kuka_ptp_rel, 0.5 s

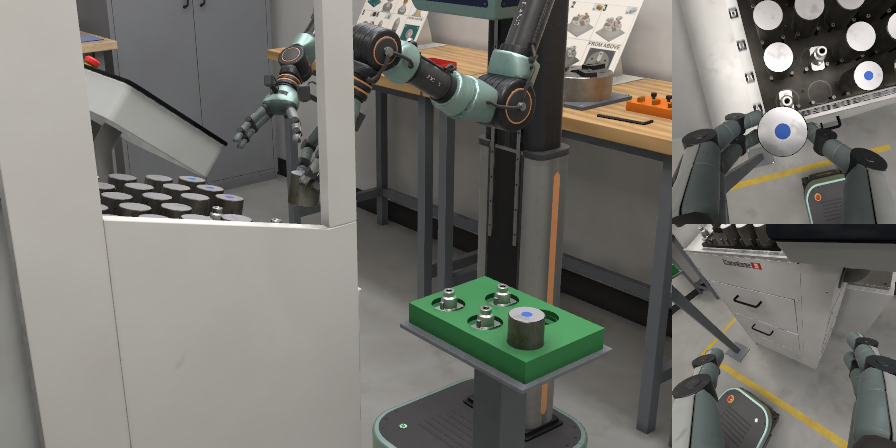R joints -48 64 112 135 -10 3, 373 -327 91, 65 49 -57, 53 -84 -12, 126, tips 0 -75 146, 12 74 147, -12 74 147. L joints 19 1 102 5 -88 75, 616 224 184, 54 -8 -84, -26 -96 -8, 42, tips 0 30 145, 12 -29 146, -12 -30 147. Torso joints 893. Base. Camera 1365 1428 620, -52 -78 -35, -83 56 -3

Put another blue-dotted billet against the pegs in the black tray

R: PTP_REL {A1 -0.09, A2 0.03, A3 0.21, A4 -0.33, A5 0.21, A6 0.29}
L: PTP_REL {A1 6.87, A2 -8.41, A3 -16.20, A4 -3.02, A5 9.75, A6 -11.86}
L: GRIP(27.3)
